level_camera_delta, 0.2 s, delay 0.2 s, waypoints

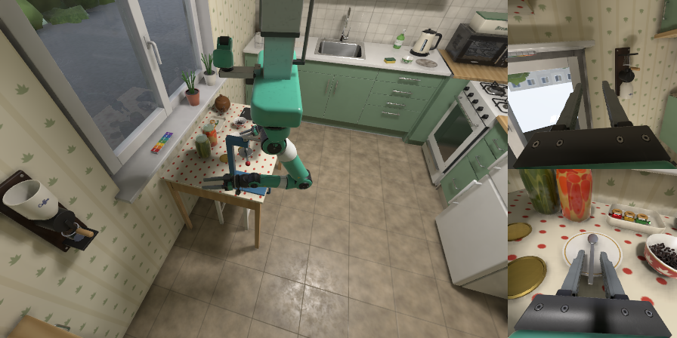R -102 1137 1367, -91 41 3, 3 0 100, 30. L -243 888 695, -99 10 -1, 1 0 -100, 38. Base. Camera 1174, 0 75 67, 100 0 0

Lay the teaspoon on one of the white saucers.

R524441499500500499539 L500500500499499499500 B500500500
